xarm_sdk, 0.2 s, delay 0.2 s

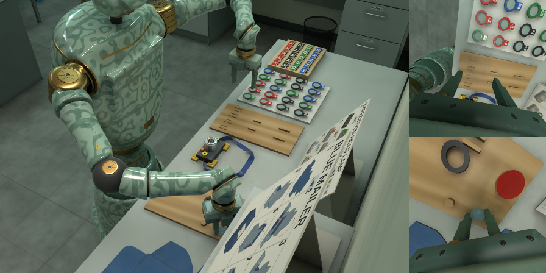R 585 -248 24, 0 0 -100, 74 67 0, 30. L 393 284 152, 0 0 -100, 100 -1 0, 68. Base. Camera 898 -881 1049, -37 63 -68, 87 49 -2
right.set_servo_cartesian([584.8, -248.0, 23.9, 180.0, 0.1, 132.4])
right.set_gripper_position(233)
left.set_servo_cartesian([393.1, 284.4, 152.1, -179.9, 0.1, 89.2])
left.set_gripper_position(524)
base.move(0.0, 0.0, 0.0)

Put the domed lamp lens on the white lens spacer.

right.set_servo_cartesian([583.3, -245.6, 30.5, 180.0, 0.1, 132.9])
right.set_gripper_position(163)
left.set_servo_cartesian([393.1, 284.5, 152.1, -179.9, 0.1, 89.2])
base.move(0.1, 0.2, 0.0)
